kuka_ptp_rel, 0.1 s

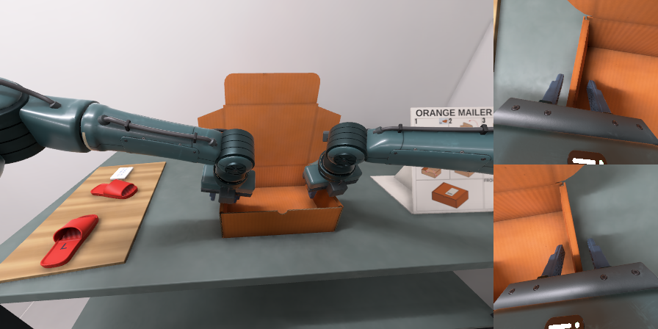R joints 112 43 -107 111 74 -78 61, 520 -194 47, 47 -13 -87, 9 -98 19, 45. L joints 114 18 -109 105 80 -84 88, 495 68 46, 47 21 -86, 8 -98 -19, 45. Torso joints 246. Base. Head 1 30. Camera 121 1 359, 87 2 -50, 2 -100 0

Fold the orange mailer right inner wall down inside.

R: PTP_REL {A1 1.62, A2 -0.30, A3 2.43, A4 -3.70, A5 6.56, A6 -2.42, A7 -3.60}
L: PTP_REL {A1 1.16, A2 1.28, A3 2.93, A4 -2.31, A5 4.94, A6 -1.02, A7 -2.81}
